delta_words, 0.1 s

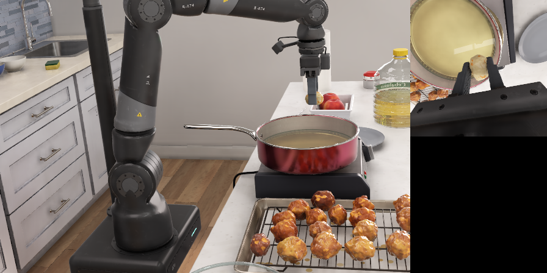R 240 452 1517, 1 100 1, 26 -1 96, 31. Camera 670, -3 33 94, 100 9 0

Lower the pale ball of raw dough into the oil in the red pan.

R left 18 down 19 near 39 tipaway 0 close 1
